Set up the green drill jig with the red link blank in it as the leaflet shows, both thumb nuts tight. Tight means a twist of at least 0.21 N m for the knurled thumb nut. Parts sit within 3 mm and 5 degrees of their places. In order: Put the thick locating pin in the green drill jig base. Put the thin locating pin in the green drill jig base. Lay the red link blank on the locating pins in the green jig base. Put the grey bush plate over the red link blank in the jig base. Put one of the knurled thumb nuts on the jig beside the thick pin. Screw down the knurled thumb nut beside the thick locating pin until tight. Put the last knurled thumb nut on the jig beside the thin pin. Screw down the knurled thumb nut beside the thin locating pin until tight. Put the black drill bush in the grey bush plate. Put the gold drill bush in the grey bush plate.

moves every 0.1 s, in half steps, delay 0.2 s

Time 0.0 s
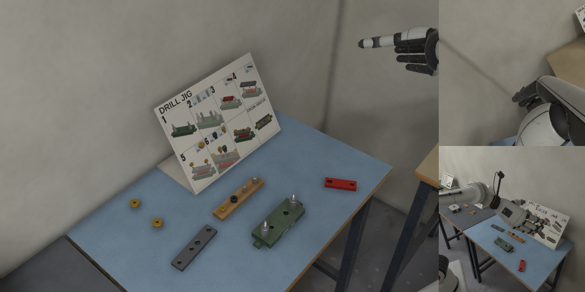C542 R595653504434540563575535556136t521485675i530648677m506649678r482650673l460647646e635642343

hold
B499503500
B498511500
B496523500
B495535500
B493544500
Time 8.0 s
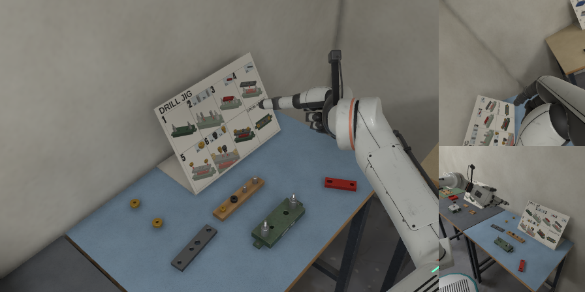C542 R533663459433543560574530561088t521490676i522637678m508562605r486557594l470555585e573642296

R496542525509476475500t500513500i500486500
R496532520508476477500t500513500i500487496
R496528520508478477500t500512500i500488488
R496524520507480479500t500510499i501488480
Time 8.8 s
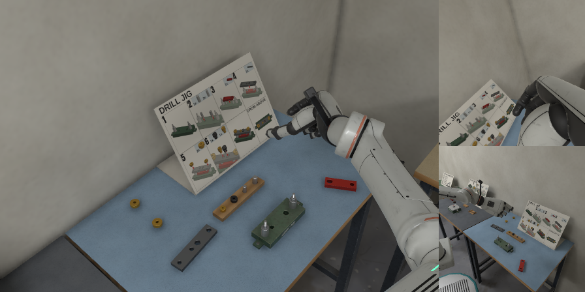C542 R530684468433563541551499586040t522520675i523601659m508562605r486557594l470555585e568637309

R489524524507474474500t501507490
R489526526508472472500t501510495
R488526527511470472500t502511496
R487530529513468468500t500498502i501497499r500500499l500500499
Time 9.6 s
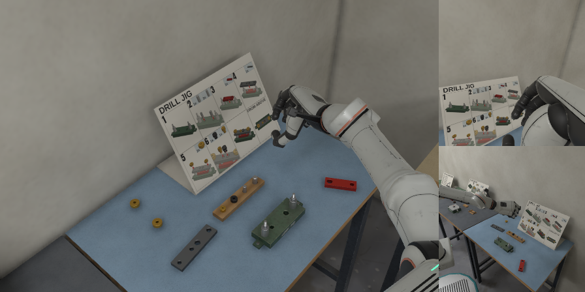C542 R526697478451584524503474597018t523536656i525590656m508562604r486557593l470555584e566635330

R482538529512464465500
R483540527511464467500t500500501r500500501
R483544527512464465500l501500501
R483548527512466465500
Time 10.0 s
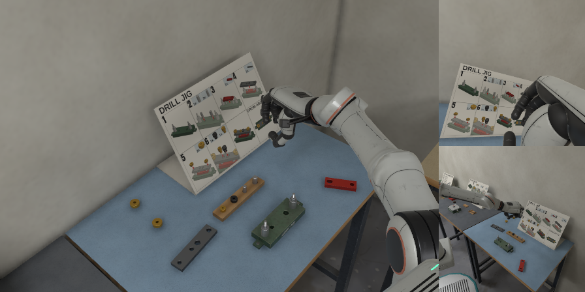C542 R523706485470593520469470590013t524542654i525591656m509562605r486557594l469556584e565636343

R483552527512466465500
R483562527512464465500
R484570526513464468500
R485586524513466468500
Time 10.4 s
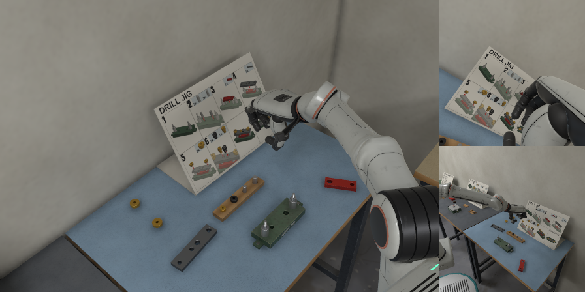C542 R520717492491597522438477575014t524542655i524592656m509562606r486557594l470556585e563639355

R483600523512468470500
R488612518509476475500
R493610512507482483500
R495600504505490491500
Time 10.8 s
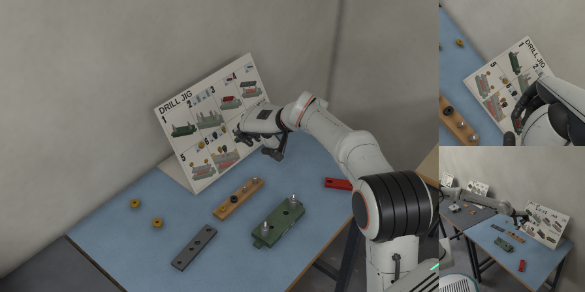C542 R518736498508595530416490554014t524542655i524592656m509562606r486557594l470556585e560645368

R500576500504496497500
R502542496
R503510499
R501496498500502500500
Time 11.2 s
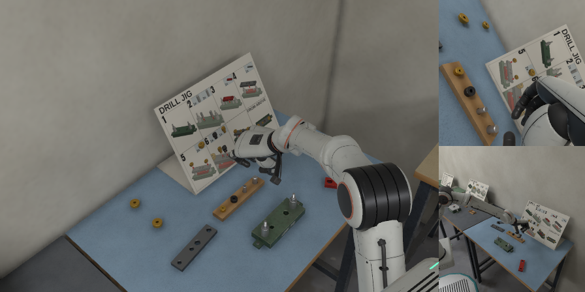C542 R517758500514593533411497545014t524542655i524592656m509562606r486557594l470556585e557650377

hold
R501498498
hold
hold
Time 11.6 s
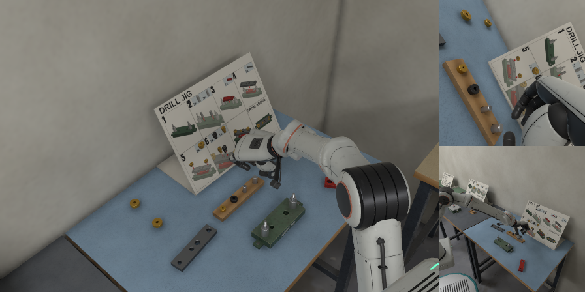C542 R517760500514593534411497546014t524542655i524592656m509562606r486557594l470556585e557650378

hold
R502496496
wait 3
R502516501499500502500
R504534502
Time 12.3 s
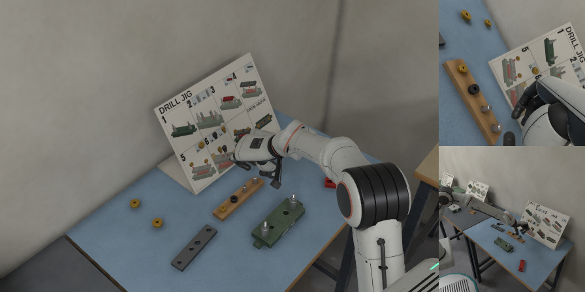C542 R517759500514593534411497546014t524542655i524592656m509562606r486557594l470556585e557650377

R504538502
R503528499
R501520498
R499516497
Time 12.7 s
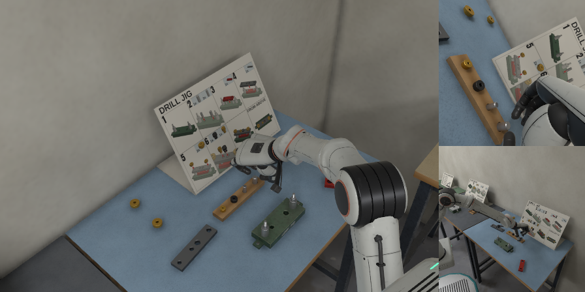C542 R517765500513593533411497546014t524542655i524592656m509562606r486557594l470556585e557652380

R501508498500498500500
hold
hold
hold
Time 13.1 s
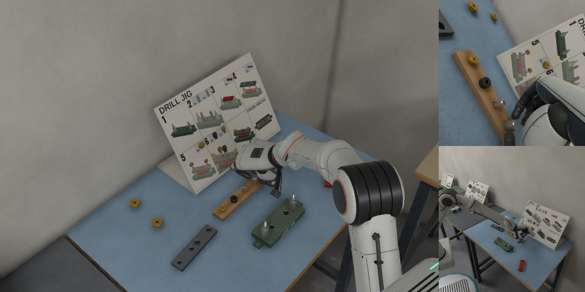C542 R517769500513593533411497545014t524542655i524592656m509562606r486557594l470556585e557653382

Rt500505499i500495500
hold
Rt500505500
Ri501495500
Ri501495500
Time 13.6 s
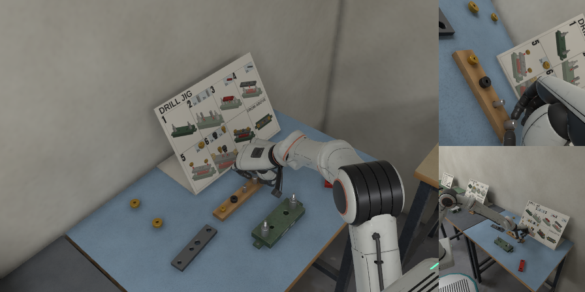C542 R517769500513593533411497545009t524545654i525589657m509562606r486557594l470556585e557653382

Rt500502500i501495500
Rt500503500i500495500
Rt500504500i500499500
Rt500500499i500498499
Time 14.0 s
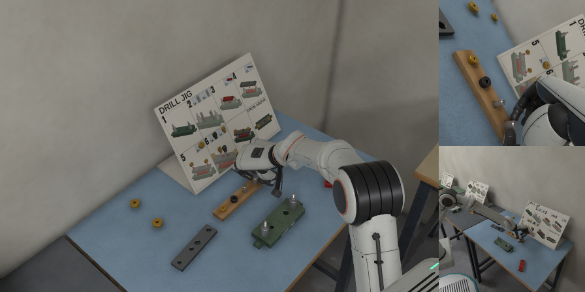C542 R517769500513593533411497545004t524548655i526584657m509562606r486557594l470556585e557653382

Rt501504497i501494496m500500497r500500497l500500497
Rt502508495i502489494m500499495r500500496l501500496
Rt501510495r500500496
R501486498t501510496i502490496m500500495r500500496l501501496
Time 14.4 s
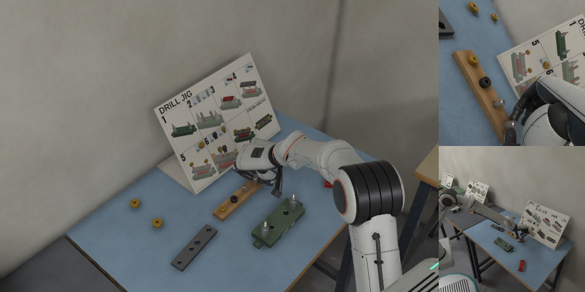C542 R517769500513593533411497545002t524549654i526583657m509562605r486557593l470556584e557653382

R501464498m500500495r500500496
R507440488r500500496l501501497
R518422471i501490495m500500496r500501496l500501497
R531426451500496500500m500500496r500501496l500501497
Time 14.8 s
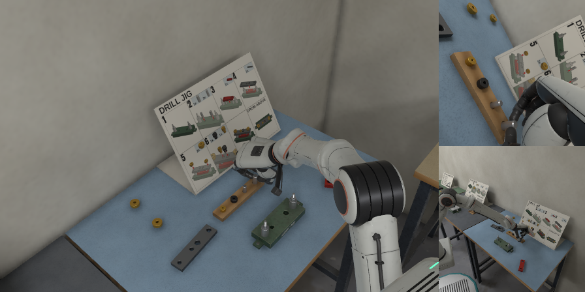C542 R517766500513593533411496545000t524550654i527581656m509562598r486557588l470556579e557652381

R547442430498494499500
R557470415498494499500m500500496r499501496l500501497
R561492408498494499500
R558520413496494498500m500501497r499502498l500501498
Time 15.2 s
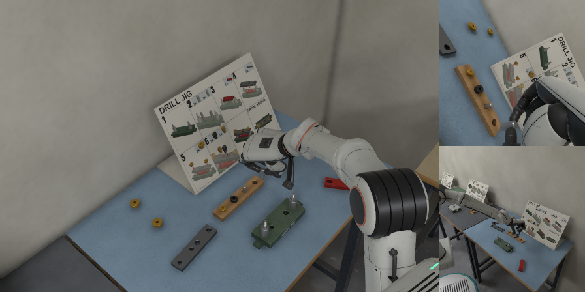C542 R524751490512593534410496543000t524550654i526581656m509562593r486558583l470558575e561644367

R551542421496494500500
R537556443m500502499r500502499l500501499
R521556468496498498500
R509542487
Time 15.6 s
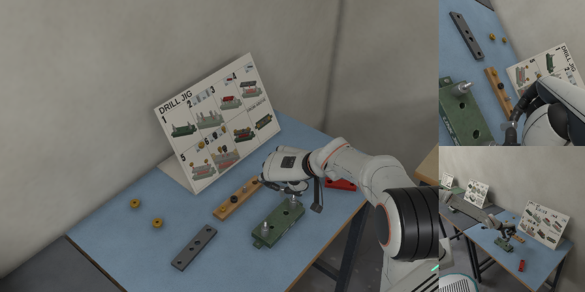C542 R536754472510593535408496539001t524550654i526581656m509563590r486559581l469559573e565639353

R503520495
hold
hold
R496502500496500500500
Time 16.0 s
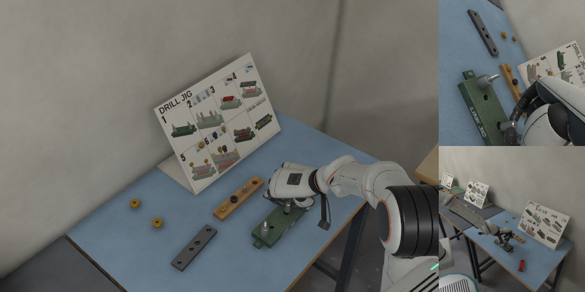C542 R538763468511593534407497538001t524550654i526581656m509564589r486560580l469560572e566639355

R495506502493500501500
R497510501495500502500
R498510499
R499510497
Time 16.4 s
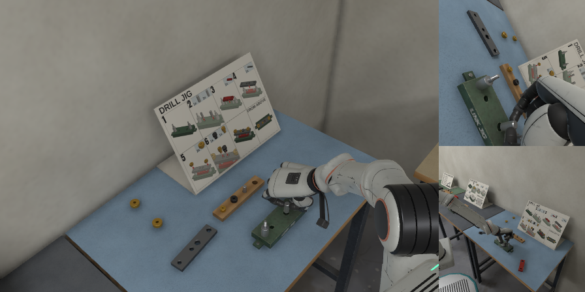C542 R538763468511594532407498538001t524550654i526581656m509564589r486560580l469560572e566640357

R501512498
R501514498
R501514498
hold
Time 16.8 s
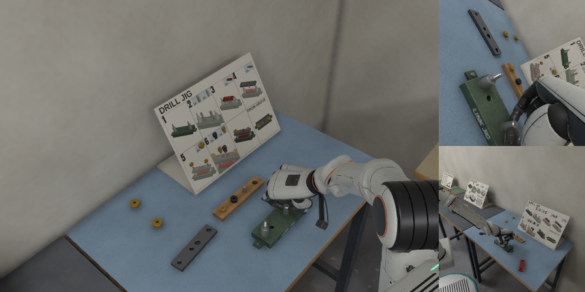C542 R537766468510595531407498538001t524550654i526581656m509564589r486560580l469560572e566640359

R501500498
hold
hold
Rt501505498i501495497
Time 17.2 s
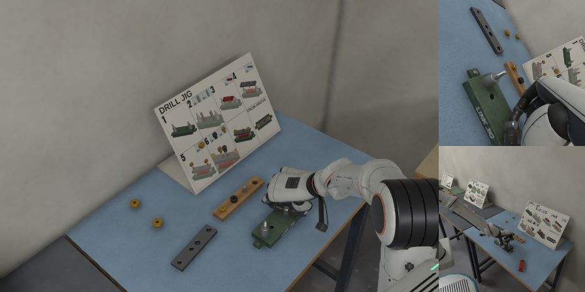C542 R538768468510595531407498538001t524550654i526581656m509564589r486560580l469560572e566641360

R501496498t501500500i500499500
Rt500499500i500501500
Rt500498500i500501500
Ri500502499
Rt500498499i500503499
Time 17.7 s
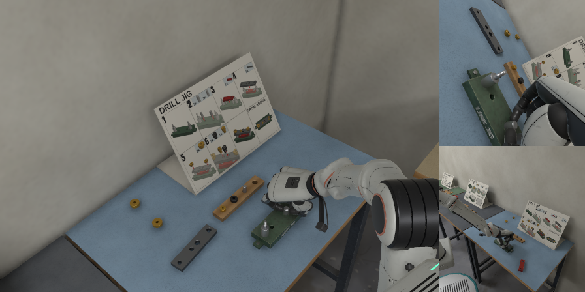C542 R538768468510595531407498538004t524548654i525583657m509564589r486560580l469560572e566641360

Rt500494500i499508500m500499506r500500504l501497503
Rt500495500i499506500m500499508r500498505l500498504
Rt500498501m500500508r500496506l501497508
R500492500m500500508r500498508l500500505
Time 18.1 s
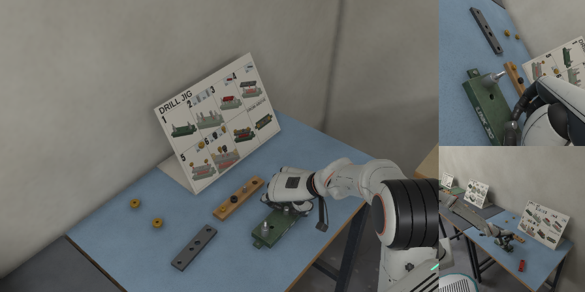C542 R538768468510595531407498538010t524544654i525588656m509563593r486560582l469558574e566641360

R496460503m500499507l501499503
R489426508500498500500r500501505l501500502
R467420523500494500500m500500503r500500503l500500502
R442434544502490501500m500500502r500500503l500500502
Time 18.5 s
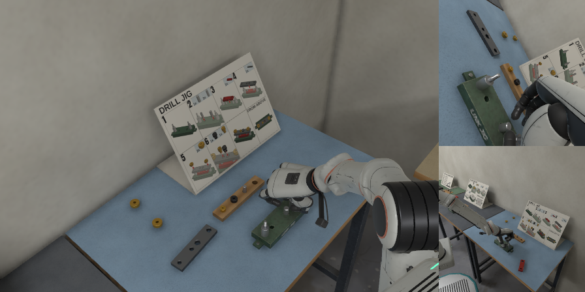C542 R537762469510595531407497538011t524543655i525590656m509562603r486557590l469556580e566640358

R424462557502488501500l500500502
R419486563503486499500l501500502
R419512563503486499500l501500502
R423532559504486502500l501499501
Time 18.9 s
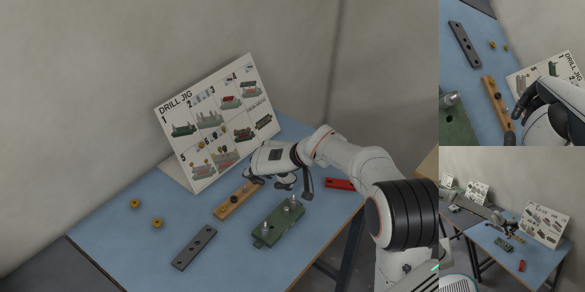C542 R524751479508594532405497530011t524543655i525591656m509562605r486557594l469556583e563641360

R443554542503490504500
R467562523504494505500
R489540508
hold
